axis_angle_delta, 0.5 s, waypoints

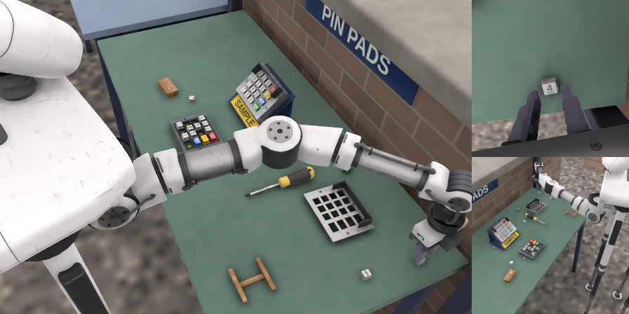R 771 -438 41, 1 -2 -100, 98 -18 1, 26. Base. Camera 107 -564 913, 43 53 -73, 78 -62 1

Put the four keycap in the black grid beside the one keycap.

position: 0.0 0.1 -1.6; rotation: -0.01 0.01 -1.00 1.5
base: 0.0 0.0 0.0
